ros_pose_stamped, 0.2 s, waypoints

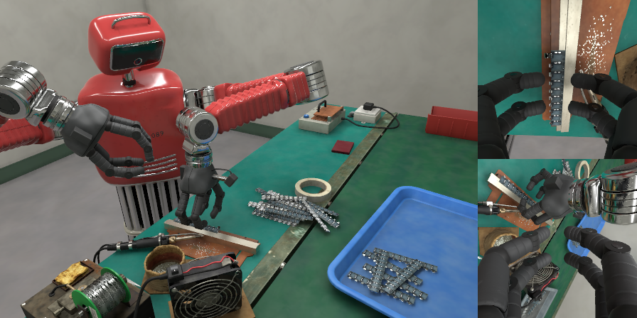R 557 54 240, -6 74 -67, -5 67 74, 15, tips 18 -16 147, 18 16 146, -18 16 146, -18 -16 146. L 513 156 37, 8 -6 -100, 80 -59 10, 26, tips 18 21 131, 18 -21 131, -18 -21 131, -18 21 131. Camera 1190 141 538, -88 14 -45, 19 98 -5
right_pose: {position: {x: 0.5570, y: 0.0538, z: 0.2397}, orientation: {x: 0.038, y: -0.914, z: -0.404, w: 0.018}}
right_gripper: {position: 0.0154}
right_thumb: {thumb_x: 0.0184, thumb_y: -0.0155, thumb_z: 0.1467}
right_index: {index_x: 0.0184, index_y: 0.0159, index_z: 0.1464}
right_middle: {middle_x: -0.0184, middle_y: 0.0159, middle_z: 0.1464}
right_ring: {ring_x: -0.0184, ring_y: -0.0159, ring_z: 0.1464}
left_pose: {position: {x: 0.5131, y: 0.1562, z: 0.0374}, orientation: {x: 0.890, y: 0.453, z: 0.022, w: 0.043}}
left_gripper: {position: 0.0258}
left_thumb: {thumb_x: 0.0184, thumb_y: 0.0211, thumb_z: 0.1306}
left_index: {index_x: 0.0184, index_y: -0.0208, index_z: 0.1306}
left_middle: {middle_x: -0.0184, middle_y: -0.0208, middle_z: 0.1306}
left_ring: {ring_x: -0.0184, ring_y: 0.0208, ring_z: 0.1306}

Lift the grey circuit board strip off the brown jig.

right_pose: {position: {x: 0.5569, y: 0.0538, z: 0.2397}, orientation: {x: 0.038, y: -0.914, z: -0.404, w: 0.018}}
right_gripper: {position: 0.0159}
right_thumb: {thumb_x: 0.0184, thumb_y: -0.0158, thumb_z: 0.1468}
right_index: {index_x: 0.0184, index_y: 0.0162, index_z: 0.1465}
right_middle: {middle_x: -0.0184, middle_y: 0.0162, middle_z: 0.1465}
right_ring: {ring_x: -0.0184, ring_y: -0.0162, ring_z: 0.1465}
left_pose: {position: {x: 0.5118, y: 0.1538, z: 0.0335}, orientation: {x: 0.890, y: 0.453, z: 0.022, w: 0.043}}
left_gripper: {position: 0.0261}
left_index: {index_x: 0.0184, index_y: -0.0214, index_z: 0.1307}
left_middle: {middle_x: -0.0184, middle_y: -0.0214, middle_z: 0.1307}
left_ring: {ring_x: -0.0184, ring_y: 0.0214, ring_z: 0.1307}
